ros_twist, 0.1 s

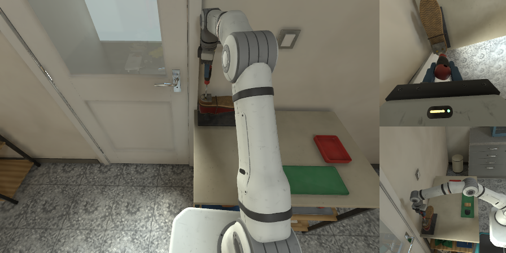R 726 133 344, 2 -2 -100, -99 12 -3, 33. Base. Head 5 50. Camera 0 156 820, 64 5 -77, 8 -100 0

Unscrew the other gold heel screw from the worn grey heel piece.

twist: {linear: {x: 0.000, y: -0.002, z: -0.013}, angular: {x: -0.01, y: 0.00, z: -0.31}}
gripper: {position: 0.024}
cmd_vel: {linear: {x: 0.000, y: 0.000}, angular: {z: 0.00}}
head: {pan: 0.00, tilt: 0.00}
